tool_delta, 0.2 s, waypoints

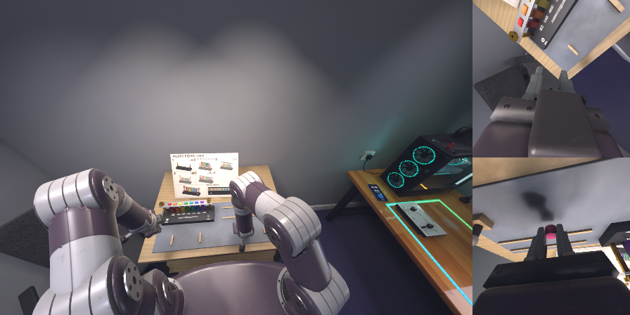R 29 870 359, -4 91 42, -99 1 -11, 23. L -360 713 298, -19 93 32, 47 37 -80, 34. Base. Camera 927, 0 70 72, 100 0 0

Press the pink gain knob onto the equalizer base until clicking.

R476549498493500486478 L500500500 B500500500
